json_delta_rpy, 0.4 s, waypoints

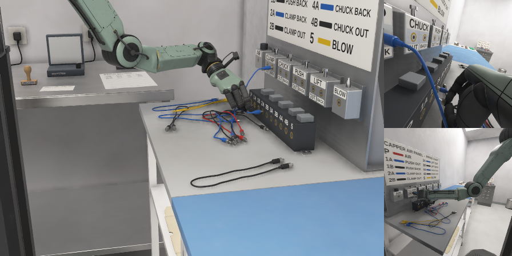R 665 112 38, 42 -23 -88, -3 -97 24, 0, tips 18 42 130, 25 66 133, 8 54 74, -14 53 66. Base. Camera 219 -1326 477, 17 93 -32, 98 -18 -1

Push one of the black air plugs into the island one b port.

{"arm": {"position": {"x": 1.2, "y": -0.2, "z": -1.9}, "rotation": {"roll": 0.4, "pitch": 1.4, "yaw": -1.8}, "thumb": {"thumb_x": 5.2, "thumb_y": 8.0, "thumb_z": -3.1}, "index": {"index_x": 1.5, "index_y": -8.7, "index_z": -5.1}, "middle": {"middle_x": 0.0, "middle_y": -0.4, "middle_z": 2.0}, "ring": {"ring_x": 0.0, "ring_y": -1.0, "ring_z": 1.8}}, "base": {"forward": -0.1, "left": 0.0, "turn_left": 0.0}}
